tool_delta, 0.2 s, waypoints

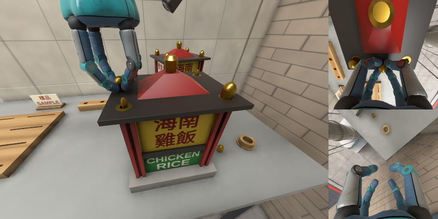R 366 -12 160, 0 100 0, 98 0 22, 37, tips 0 -25 123, 25 0 124, 0 25 123, -25 0 123. L -73 69 177, 0 100 -1, 82 -1 -57, 12, tips 0 11 123, 13 0 123, 0 -14 122, -13 0 123. Base. Head -8 35. Camera 309, 0 57 82, 100 0 0

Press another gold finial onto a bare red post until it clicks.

R500500500500500500501t500499500i501500500m500500500r500500500 L500500497500500500488t500487492i480500488m500519489r520500488 E501500
